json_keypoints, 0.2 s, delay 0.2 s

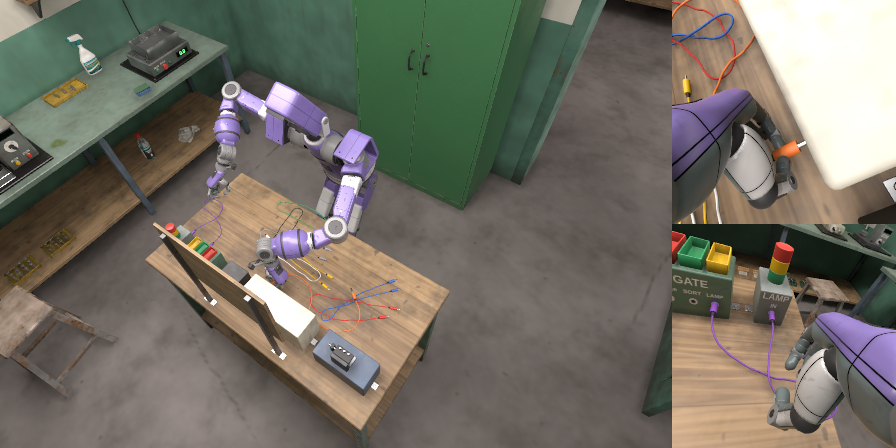R 421 -351 943, 11 22 -97, 91 -42 0, 13, tips 17 27 106, 17 67 108, 7 44 75, -10 40 66. L 597 116 850, 13 -42 -90, 5 -90 43, 1, tips 17 -35 105, 19 -57 107, 6 -45 63, -11 -43 55. Base. Camera 1027 937 2427, -43 -40 -81, -60 80 -8
{"right": {"points": [408.3, -377.4, 1059.3, 405.9, -343.9, 942.9, 435.9, -357.9, 943.0], "thumb": [17.1, 27.3, 106.2], "index": [17.3, 66.9, 108.0], "middle": [6.6, 43.8, 74.5], "ring": [-10.0, 40.2, 66.1]}, "left": {"points": [581.8, 166.5, 957.7, 597.7, 106.8, 854.3, 596.7, 125.8, 845.3], "thumb": [17.5, -35.0, 105.4], "index": [18.7, -56.9, 106.7], "middle": [6.2, -45.2, 63.0], "ring": [-10.7, -43.5, 55.4]}, "base": [0.0, 0.0, 0.000]}

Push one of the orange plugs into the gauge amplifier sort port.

{"right": {"points": [408.6, -377.4, 1059.2, 406.1, -343.8, 942.8, 436.3, -357.8, 942.9], "thumb": [17.2, 27.3, 106.2], "index": [17.0, 66.7, 107.6], "middle": [6.6, 43.9, 74.6], "ring": [-10.0, 40.2, 66.2]}, "left": {"points": [596.9, 167.1, 958.9, 613.3, 107.6, 855.4, 612.3, 126.0, 846.7], "thumb": [20.0, -52.1, 96.3], "index": [22.6, -38.8, 94.5], "middle": [6.2, -45.3, 63.0]}, "base": [-0.1, 0.0, 0.000]}
